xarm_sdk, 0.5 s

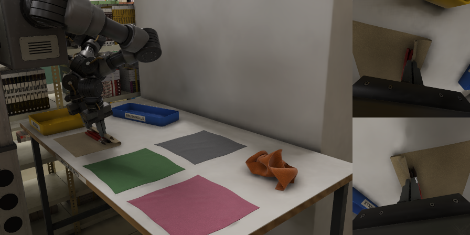R 281 -49 47, 20 13 -97, -98 0 -20, 2. L 282 93 47, 20 -13 -97, 98 -1 20, 2. Base. Camera -282 -1322 514, 57 77 -29, 80 -60 -4
right.set_servo_cartesian([281.2, -48.8, 47.0, -168.2, 7.3, -88.7])
right.set_gripper_position(16)
left.set_servo_cartesian([281.7, 93.4, 46.8, 168.4, 7.3, 88.0])
left.set_gripper_position(15)
base.move(0.0, 0.0, 0.0)

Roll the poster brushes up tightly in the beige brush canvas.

right.set_servo_cartesian([273.4, -49.0, 46.0, -169.9, 7.9, -88.9])
right.set_gripper_position(23)
left.set_servo_cartesian([274.0, 94.4, 45.4, 169.8, 7.8, 88.2])
left.set_gripper_position(23)
